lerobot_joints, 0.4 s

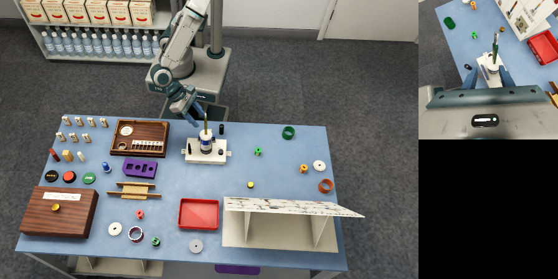R joints 98 -27 96 136 77 67 -130, 401 190 206, 12 60 -79, 98 -19 0, 48. Torso joints 469. Base. Camera 1119 402 1234, -52 -12 -84, -23 97 0
{"j1.pos": 97.7, "j2.pos": -27.0, "j3.pos": 95.6, "j4.pos": 136.3, "j5.pos": 77.2, "j6.pos": 67.0, "j7.pos": -130.5, "grip.pos": 44, "t1.pos": 469.3, "forward.pos": 0.0, "left.pos": 0.0, "turn_left.pos": 0.0}

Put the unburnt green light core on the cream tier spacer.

{"j1.pos": 76.3, "j2.pos": -26.2, "j3.pos": 86.3, "j4.pos": 141.0, "j5.pos": 78.7, "j6.pos": 63.9, "j7.pos": -126.9, "grip.pos": 44, "t1.pos": 469.2, "forward.pos": 0.1, "left.pos": 0.0, "turn_left.pos": 0.0}
